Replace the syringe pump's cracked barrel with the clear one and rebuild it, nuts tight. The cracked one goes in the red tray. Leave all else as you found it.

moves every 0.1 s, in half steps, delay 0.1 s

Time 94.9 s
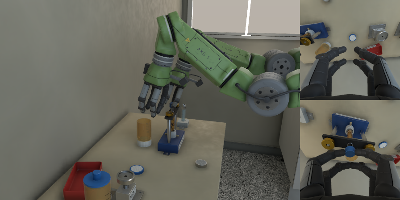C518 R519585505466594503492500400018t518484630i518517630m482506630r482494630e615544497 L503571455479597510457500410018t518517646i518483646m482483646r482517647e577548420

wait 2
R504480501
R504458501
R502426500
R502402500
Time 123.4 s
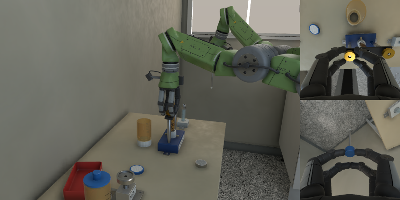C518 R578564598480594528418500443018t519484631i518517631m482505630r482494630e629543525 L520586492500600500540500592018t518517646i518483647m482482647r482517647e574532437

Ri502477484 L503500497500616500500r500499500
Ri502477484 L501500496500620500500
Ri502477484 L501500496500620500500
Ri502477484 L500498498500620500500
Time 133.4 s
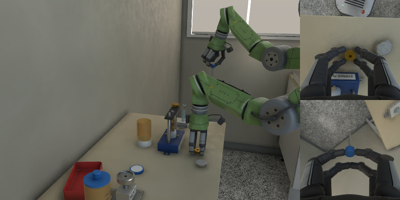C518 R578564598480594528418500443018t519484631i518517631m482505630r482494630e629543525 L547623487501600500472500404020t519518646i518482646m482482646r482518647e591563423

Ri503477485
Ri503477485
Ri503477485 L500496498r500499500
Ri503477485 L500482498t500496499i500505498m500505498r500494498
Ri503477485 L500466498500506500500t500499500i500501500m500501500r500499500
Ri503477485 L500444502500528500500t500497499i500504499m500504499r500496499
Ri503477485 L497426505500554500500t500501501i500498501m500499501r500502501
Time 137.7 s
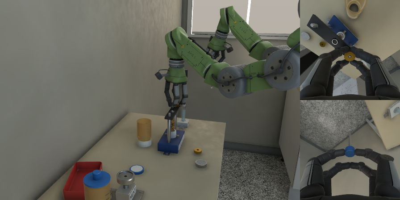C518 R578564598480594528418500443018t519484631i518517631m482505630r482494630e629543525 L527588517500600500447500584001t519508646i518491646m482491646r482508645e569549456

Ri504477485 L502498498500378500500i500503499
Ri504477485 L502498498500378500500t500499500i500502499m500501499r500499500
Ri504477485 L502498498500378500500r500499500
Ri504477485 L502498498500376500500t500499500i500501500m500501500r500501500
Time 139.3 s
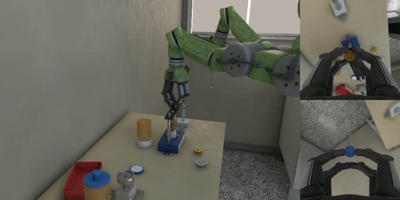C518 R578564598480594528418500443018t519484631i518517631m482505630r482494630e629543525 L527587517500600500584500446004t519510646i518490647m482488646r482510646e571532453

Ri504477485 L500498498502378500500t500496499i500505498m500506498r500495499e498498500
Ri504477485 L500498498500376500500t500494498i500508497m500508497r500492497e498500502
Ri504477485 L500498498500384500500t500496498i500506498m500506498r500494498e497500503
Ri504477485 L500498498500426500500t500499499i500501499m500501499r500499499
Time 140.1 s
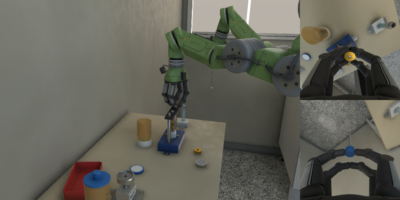C518 R578564598480594528418500443018t519484631i518517631m482505630r482494630e629544525 L528587517500600500579500561004t519510646i518490646m482488646r482509646e571529453

Ri504477485 Lt500504500i500495500m500496500r500505500
Ri504477485 Lt500503500m500496500r500505500
Ri504477485 Lr500504500
Ri504477485 Lt500504500i500496500m500497500r500505500
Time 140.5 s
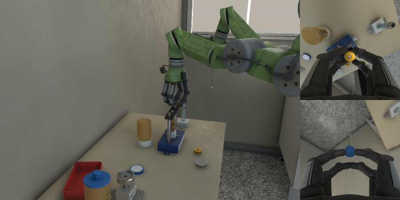C518 R578564598480594528418500443018t519484631i518517631m482505630r482494630e629544525 L527587517500600500579500561013t519514646i518485646m482485646r482514646e571529453

Ri504477485 Lt500504500
Ri504477485 Li500497501r500502501
Ri504477485 L503498497502508500500t500499501i500501501m500501501r500499501
Ri504477485 L503498497502546500500t500498499i500503499m500503499r500498499
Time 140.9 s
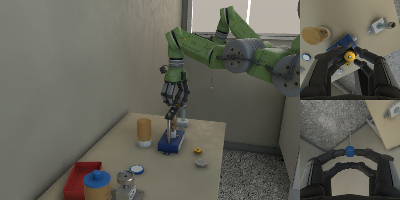C518 R578564598480594528418500443018t519484631i518517631m482505630r482494630e629544525 L527587517500600500579500561020t518518646i518482646m482482646r482518646e571529453

Ri504477485 L501498496500586500500t500493498i500510497m500510497r500491497
Ri504477485 L501498496500608500500t500498499i500503499m500503499r500497499
Ri504477485 L500498498500612500500t500495499i500508498m500508498r500492498
Ri504477485 L500498498500614500500t500503502i500496502m500496502r500503502
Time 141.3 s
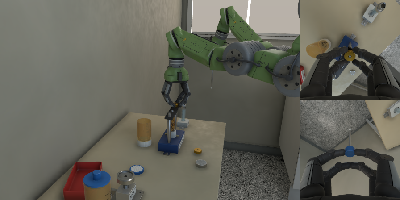C518 R578564598480594528418500443018t519484631i518517631m482505630r482494630e629544525 L528587517500600500599500513010t518513645i518488645m482488645r482513645e571532453

Rt500514491i504477485 L500498498500614500500m500495502
Ri504477485 L502498498500612500500i500494502m500493502r500505502
Ri504477485 L503498497500614500500i500497501
Rt499514492i504477485 L501498496500614500500i500499500m500499500r500501500
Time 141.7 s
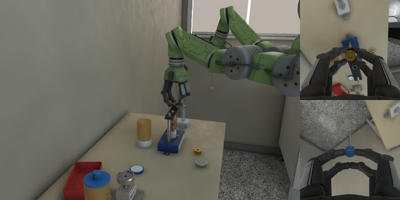C518 R578564598480594528418500443018t519484631i518517631m482505630r482494630e629544525 L527587517500600500577500436015t518516647i518485647m482484647r482516646e571535454

Ri504477485 L501500496500612500500m500501500
Ri504477485 L501498496500612500500
Ri504478486 L501498496500614500500
Ri504478486 L501498496500614500500
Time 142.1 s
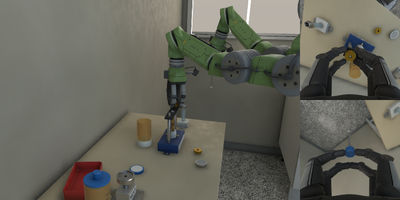C518 R578564598480594528418500443018t517484631i518517631m482505630r482494630e629544525 L528587517500600500506500400016t518516647i518484647m482483647r482517646e571538454

Ri504478485 L500498498500612500500
Ri504477485 L500498498500612500500
Ri504477485 L501500496500614500500
Ri504478485 L503500497500614500500
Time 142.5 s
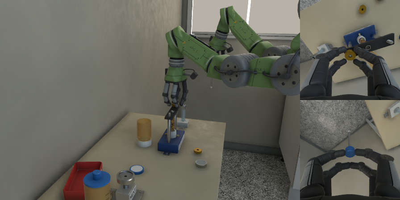C518 R578564598480594528418500443018t517484631i518517631m482505630r482494630e629544525 L527587517500600500431500428016t518516647i518484647m482484647r482517646e570541455

Ri504478485 L501498496500612500500
Ri504478485 L501498496500612500500
Ri504477485 L501498496500614500500
Ri504477485 L503498497500614500500
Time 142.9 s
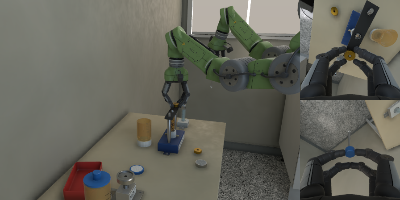C518 R578564598480594528418500443018t517484631i518517631m482505630r482494630e629544525 L527587517500600500400500502016t518516647i518484647m482484647r482517646e570544455

Ri504478485 L500498498500612500500
Ri504478485 L500500498500612500500
Ri504478485 L501500496500606500500t500496500i500503500m500503500r500498500
Ri504477485 L501500496500568500500t500494500i500505500m500505500r500495500
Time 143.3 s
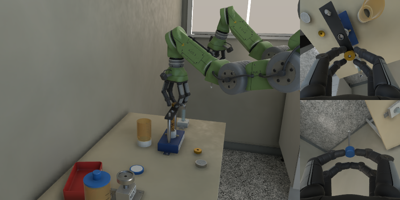C518 R578564598480594528418500443018t517484631i518517631m482505630r482494630e629544525 L527587517500600500434500575016t518516647i518484647m482484647r482517646e569547456

Ri503477485 Lm500505500
Ri503478485 Li500504500r500495500
Rt501514492i503478485 L503498497502492500500t500496498i500506498m500506498r500495498
Ri503478485 L503498497502450500500t500491496i500513495m500513494r500489495
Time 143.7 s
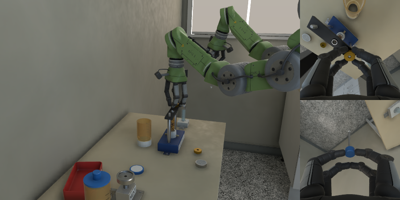C518 R578564598480594528418500443018t517484631i518517631m482505630r482494630e629544525 L527588517500600500459500591007t518511647i518488647m482488647r482512646e569547456

Ri503477485 L501498496500404500500t500489495i500514493m500515493r500487494
Ri503477485 L500496498500382500500t500492496i500510495m500511495r500491496e500486500
Ri503477485 L500496498500378500500t500493497i500509496m500510496
Ri503477485 L502496498500378500500t499494498i500508497m500508497r500495498
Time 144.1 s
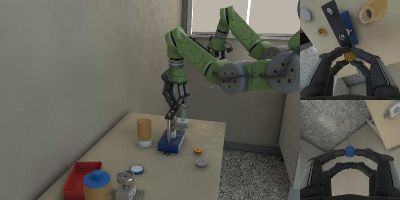C518 R578564598480594528418500443018t518484631i518517631m482505630r482494630e629543525 L527588517500600500416500555000t519508646i518491645m482491645r482508645e570546455

Ri503477485 L502496498500378500500t499495498i500508497
Ri503477485 L500496498500378500500i500507497
Ri503477485 L500496498502376500500t499496498i500505498m500505498r500497499e500486498
Ri503477485 L502496498502376500500t499497499i500503499m500503499r500499500
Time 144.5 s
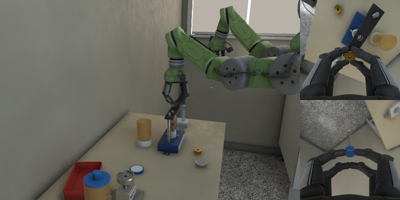C518 R578564598480594528418500443018t518484631i518517631m482505630r482494630e629543525 L527588517500600500405500470001t519508646i518491646m482491646r482508645e570542455

Ri503477485 L502496498500378500500t499498499i500502499m500502499r501500500
Ri503477485 L500496498500378500500i500501499m500501499
Ri503477485 L500498498500378500500t500498499m500501500r501500500
Ri503477485 L500498498500378500500i501500500m500501500e500484500
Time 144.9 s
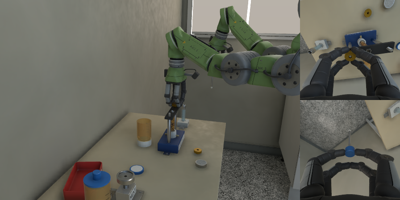C518 R578564598480594528418500443018t518484631i518517631m482505630r482494630e629543525 L528587517500600500464500407003t519510646i518491646m482491646r482510646e571538454

Ri503477485 L500498498502378500500t500495498i500504499m500504499r500497499
Ri503477485 L501498496502378500500t499494498i500505499m500506498r500495498
Ri503477485 L503498497500378500500m500505498
Ri503477485 L502498498500376500500t499496499i500503499m500503499r500497499
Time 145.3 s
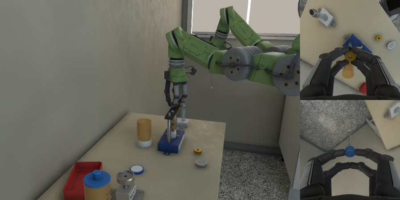C518 R578564598480594528418500443018t518484631i518517631m482505630r482494630e629543525 L527587517500600500540500408002t519510646i518491646m482491646r482510646e571534453

Ri503477485 L502496498500376500500t500497499i500502499m500502499r500499500
Ri503477485 L502496498502378500500t500498499i500500499m500501499r501500500e498486500
Ri503477485 L500498498502378500500m500501499e498500502
Ri503477485 L500498498502378500500t499499499r500501500e498502502
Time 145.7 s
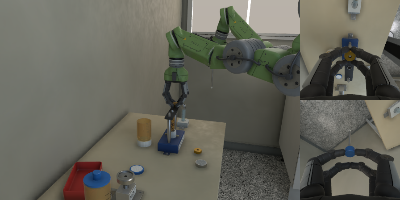C518 R578564598480594528418500443018t518484631i518517631m482505630r482494630e629543525 L528587517500600500599500484002t519509647i518490646m482490646r482510646e571530453

Ri503477485 L500498498500378500500i501500500m500501500e497500503
Ri503477485 L500498498500378500500i500501500
Ri503477485e498498502 L500498498500386500500t500498499i500502499m500503499r500499499e500498502
Ri503477485 L500498498500424500500t500499500i500501500m500501500r500499500
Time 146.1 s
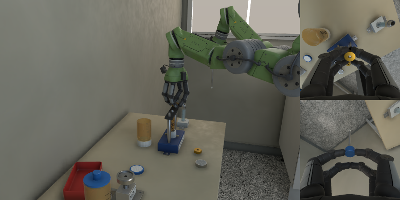C518 R578564598480594528418500443018t518484631i518517631m482505630r482494630e629544525 L528587517500600500575500567004t518509646i518490646m482489646r482510646e571529453

Ri503477485 L501498496500468500500t500501500i500499500m500500499r500501500
Ri503477485 Lt500502500i500498500m500499499
Ri503477485 Lt500502500i500498500m500498499r500503500
Ri503477485 Lt500503500i500497500m500497500r500503500
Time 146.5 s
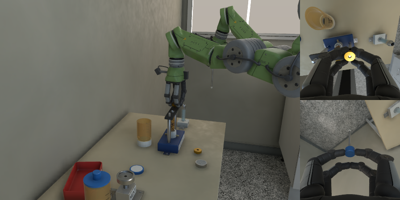C518 R578564598480594528418500443018t518484631i518517631m482505630r482494630e629543525 L528587517500600500548500588005t518511646i518489646m482488646r482511646e571529453

Ri503477485 Lt500504500i500496500m500496500r500505500
Ri503477485 Lt500503500i500496500r500504500
Ri503477485 Lm500499500r500502500
Ri503477485 Lt500501500i500499500
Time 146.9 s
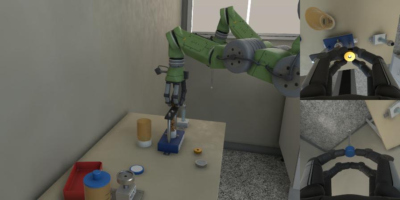C518 R578564598480594528418500443018t518484631i518517631m482505630r482494630e629543525 L527587517500600500548500588013t518514646i518485646m482485646r482515646e571529453

Ri503477485 Lt500501500r500500501
Ri503477485 Lm500500501
Ri503477485 Lt500501500i500500501
Ri503477485 Lm500499500
Ri503477485
Ri503477485 L501498496500526500500r500501500
Ri503477485 L501498496500572500500
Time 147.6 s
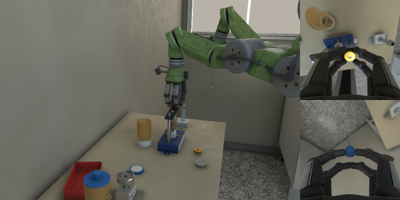C518 R578564598480594528418500443018t518484631i518517631m482505630r482494630e629543525 L527587517500600500549500587016t518516646i518484647m482484646r482516647e571529453

Ri503477485 L501498496500606500500
Ri503477485 L503500497500616500500
Ri503477485 L503500497502618500500
Ri503477485 L501498496502618500500
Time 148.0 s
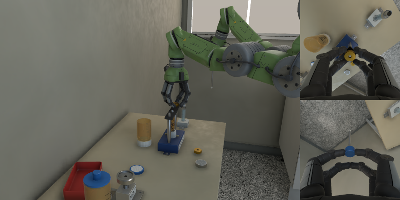C518 R578564598480594528418500443018t518484631i518517631m482505630r482494630e629543525 L528587517500600500595500530016t518516646i518484647m482484646r482517647e571532453

Ri503477485 L501498496500618500500
Ri503477485 L500498498500618500500
Ri503477485 L500498498500618500500
Ri503477485 L501498496500618500500
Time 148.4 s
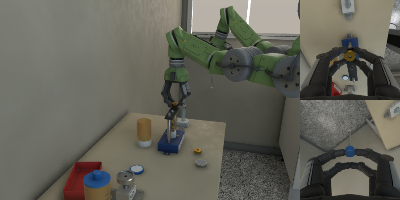C518 R578564598480594528418500443018t518484631i518517631m482505630r482494630e629543525 L528587517500600500585500448016t518516646i518484647m482484646r482517647e571536453

Ri503477485 L501498496500618500500
Ri503477485 L501500496500618500500
Ri503477485 L501500496500618500500
Ri503477485 L501498496500618500500
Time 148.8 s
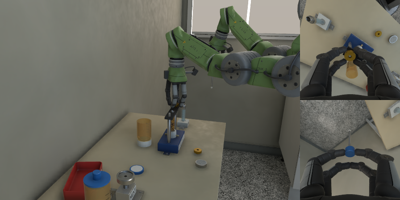C518 R578564598480594528418500443018t518484631i518517631m482505630r482494630e629543525 L528587517500600500516500401016t518516646i518484647m482484646r482517647e571539454

Ri503477485 L500498498500620500500
Ri503477485 L500498498500620500500
Ri503477485 L503498497500618500500
Ri503477485 L501498496500618502500
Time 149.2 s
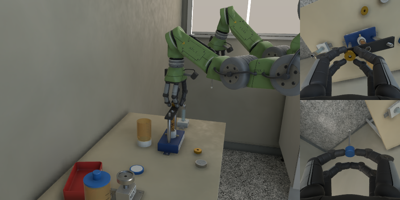C518 R578564598480594528418500443018t518484631i518517631m482505630r482494630e629543525 L527587517500600500435500424016t518516646i518484647m482484646r482517647e570542454

Ri503477485 L501498496500618502500
Ri503477485 L503498497500618500500
Ri503477485 L503498497500618500500
Ri503477485 L500498498500618500500
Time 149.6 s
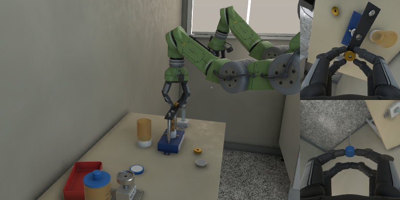C518 R578564598480594528418500443018t518484631i518517631m482505630r482494630e629543525 L528587517500600500400500500016t518516646i518484647m482484646r482517647e570545455

Ri503477485 L500498498500618500500
Ri503477485 L501500496500618500500
Ri503477485 L501498496500618500500
Ri503477485 L501498496500618500500
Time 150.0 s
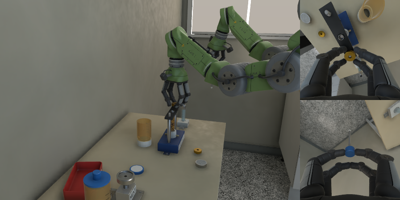C518 R578564598480594528418500443018t518484631i518517631m482505630r482494630e629543525 L527587517500600500435500576016t518516646i518484647m482484646r482517647e569548456

Ri503477485 L501498496500592500500t500495500i500505500m500504500r500495500
Ri503477485 L501498496500546500500
Ri503477485 Lt500495500m500504500r500495500
Ri503477485 Lt500499500i500503499m500501500r500498499
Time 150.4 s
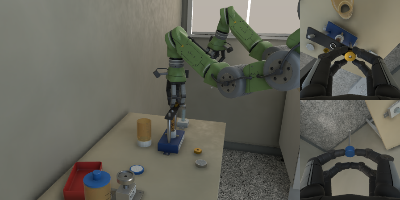C518 R578564598480594528418500443018t518484631i518517631m482505630r482494630e629543525 L527587517500600500482500598008t518512647i518488647m482486646r482513647e569549456

Ri503477485 L503498497502474500500t500495497i500509496m500508497r500491496
Ri503477485 L503498497502428500500t500490495i500516492m500515493r500484493
Ri503477485 L501498496500396500500t500487494i500519490m500518491r500481491
Ri503477485 L500496498500384500500i500516492m500515493r500484492
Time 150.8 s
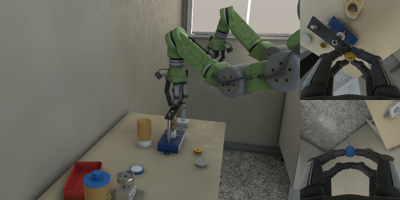C518 R578564598480594528418500443018t518484631i518517631m482505630r482494630e629543525 L528588517500600500451500587000t519508645i518493645m482491644r482509645e569549456

Ri503477485 L500496498500384500500t500491496
Ri503477485 L501496496500384500500r500486493
Ri503477485 L501496496500384500500
Ri503477485 L501494496500384500500
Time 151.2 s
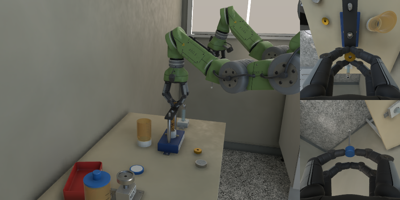C518 R578564598480594528418500443018t518484631i518517631m482505630r482494630e629543525 L528588517500600500402500521000t519506644i518493645m482492644r482508645e570545455

Ri503477485 L501496496500384500500
Ri503477485 L501496496500382500500
Ri503477485 L501496496500382500500
Ri503477485 L501496496500384500500e500484498
